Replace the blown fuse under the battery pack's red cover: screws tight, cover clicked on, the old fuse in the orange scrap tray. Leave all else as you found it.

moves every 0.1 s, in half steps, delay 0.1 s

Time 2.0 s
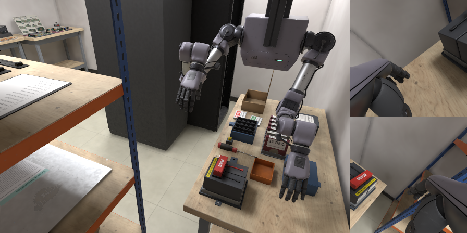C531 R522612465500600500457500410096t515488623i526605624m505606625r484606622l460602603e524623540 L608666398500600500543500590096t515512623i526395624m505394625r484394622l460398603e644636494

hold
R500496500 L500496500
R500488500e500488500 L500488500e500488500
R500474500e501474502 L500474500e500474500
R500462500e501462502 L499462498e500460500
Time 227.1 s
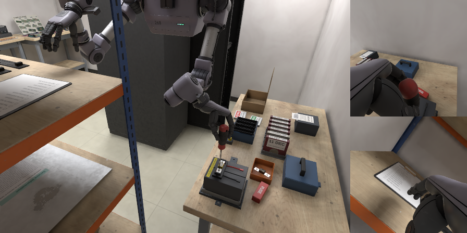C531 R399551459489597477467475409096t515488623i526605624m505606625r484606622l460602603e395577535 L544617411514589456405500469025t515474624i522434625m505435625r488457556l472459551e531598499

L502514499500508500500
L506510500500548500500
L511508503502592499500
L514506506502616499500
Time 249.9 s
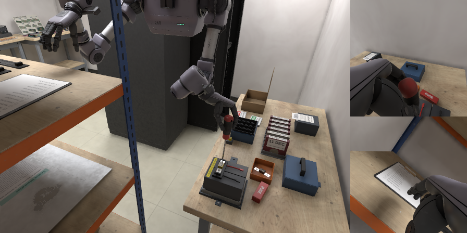C531 R399551459489597477467474409096t515488623i526605624m505606625r484606622l460602603e395577535 L550614423514589456405500469025t515473624i522433625m505434625r488457556l472459551e536602509

L503518501
L502514499
L500514500
L500514500500508500500
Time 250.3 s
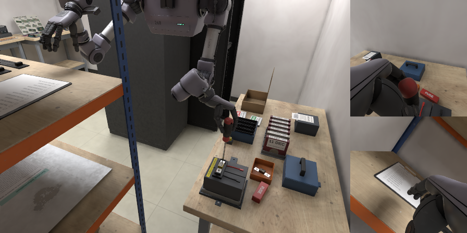C531 R399551459489597477467474409096t515488623i526605624m505606625r484606622l460602603e395577535 L551617423514589456405500469025t515473624i522433625m505434625r488457556l472459551e536602510

L504510501500546500500
L509508501503588501500
L513508502502610499500
L511506496500616500500
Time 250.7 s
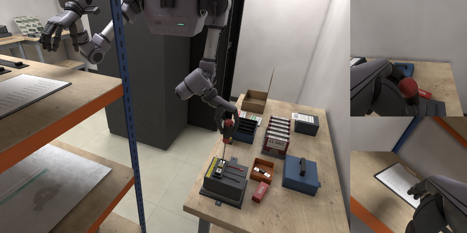C531 R399551459489597477467474409096t515488623i526605624m505606625r484606622l460602603e395577535 L551619423500589455400499499024t516473624i522434625m505435624r488457556l472459551e542605519

L511506494500618500500
L508506493500616500500t502464485m500516494
L504506494500614500500
L501506496500610500500
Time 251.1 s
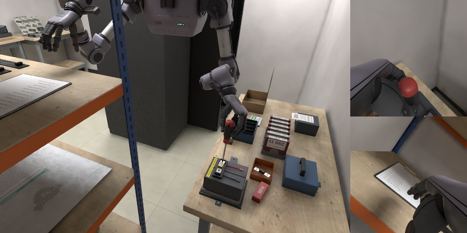C531 R399551459489597477467475409096t515488623i526605624m505606625r484606622l460602603e395577535 L552619421467589469431500573024t516473624i522433625m505435624r488457556l472459551e579601528

L499506496503600501500
L500506494503594501500
L500508494503588501500
L500508494502584499500
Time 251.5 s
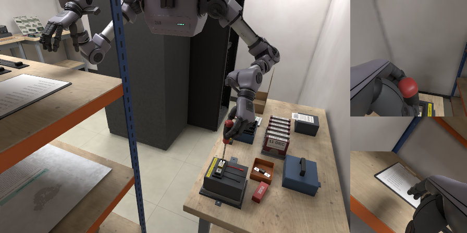C531 R399551459489597477467474409096t515488623i526605624m505606625r484606622l460602603e395577535 L551619421455589499497500600024t515473624i522433625m505434624r488457556l472459551e616573517

L501508496500580500500
L497508497500584500500
L493508498502594499500
L489506497503608501500
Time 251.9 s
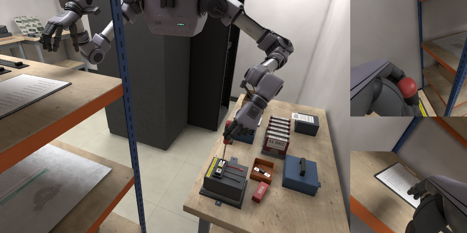C531 R399551459489597477467474409096t515488623i526605624m505606625r484606622l460602603e395577535 L552619420462590524552499585024t515473624i522434625m505434624r488457556l472459551e618565502

L485506500501616502500
L485506505501608502500
L489504506503570501500
hold
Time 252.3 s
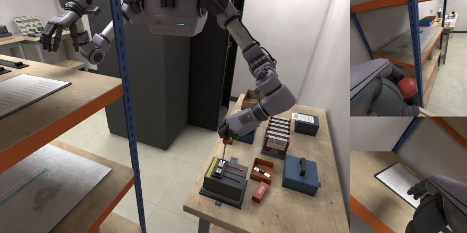C531 R399551459488597477467474409096t515488623i526605624m505606625r484606622l460602603e395577535 L551619420488589543597500526024t515473624i522434625m505434625r488457556l472459551e593578483

L501506504
hold
hold
hold
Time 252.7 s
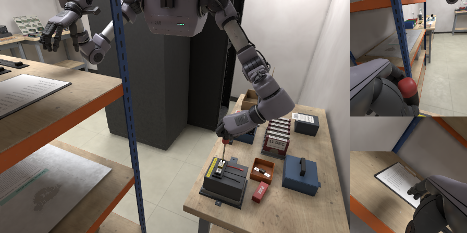C531 R399551459489597477467474409096t515488623i526605624m505606625r484606622l460602603e395577535 L550619420494589545599500514024t515473624i522433625m505434625r488457556l472459551e587579479

L503496503499470498500
L508488504499436498500
L514486506500410500500
L512488505498398501500t505465485i499519493m500518492
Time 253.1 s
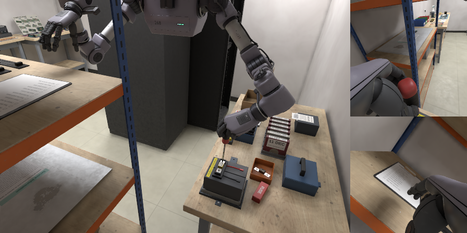C531 R399551459489597477467475409096t515488623i526605624m505606625r484606622l460602603e395577535 L551618421486589543594498535025t514473624i522434625m505434625r488457556l472459551e596577485

L506492506499400503500
L502494508499412503500
L500496506499422503500
L499496509499426503500
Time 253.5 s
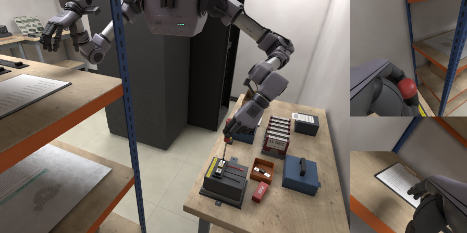C531 R399551459489597477467475409096t515488623i526605624m505606625r484606622l460602603e395577535 L552616420463590524551498586025t514473624i522434625m505434625r488457556l472459551e620562502

L497496511499424503500
L497496509497424503500
L499496509496420501500
L499496509498414501500
